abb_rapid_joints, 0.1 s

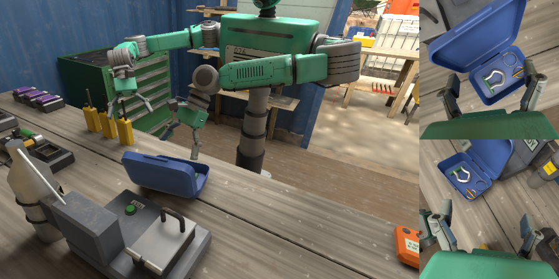R joints 76 49 105 96 91 51 -14, 626 -201 184, 40 59 -70, 83 -56 0, 116. L joints 98 14 74 83 68 61 76, 656 31 160, 54 -11 -84, -8 -99 8, 111. Torso joints 367. Base. Camera 1076 424 561, -70 -47 -54, -57 82 3
T_ROB_R: MoveAbsJ [76.4,48.9,104.6,95.9,90.9,50.6,-13.7], vmax, fine, tool0;
T_ROB_R: g_MoveTo 116.0;
T_ROB_L: MoveAbsJ [98.3,14.1,74.3,83.5,68.4,61.1,75.7], vmax, fine, tool0;
T_ROB_L: g_MoveTo 110.6;
Set_torso [367.3];
Set_base [0.0,0.0,0.0];

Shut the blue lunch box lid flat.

T_ROB_L: MoveAbsJ [99.0,16.3,77.7,80.1,78.0,59.0,60.7], vmax, fine, tool0;
T_ROB_L: g_MoveTo 114.6;
